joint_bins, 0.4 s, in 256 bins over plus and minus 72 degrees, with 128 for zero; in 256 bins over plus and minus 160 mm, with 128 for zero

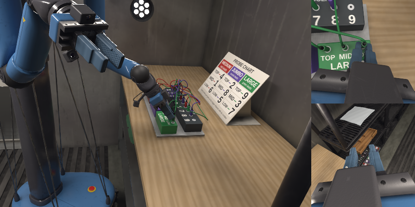R joints 17 0 143 0 -75 0, 523 -353 454, 89 -28 -37, -30 -95 0, 27. L joints -21 -7 97 -29 -61 50, 504 153 91, 60 22 -77, 35 -94 1, 10. Torso joints 821. Base. Camera 752 -704 581, -32 84 -44, 91 40 10

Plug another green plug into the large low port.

128 128 128 128 128 128 73 128 128 127 128 128 129 0 128 128 128 128
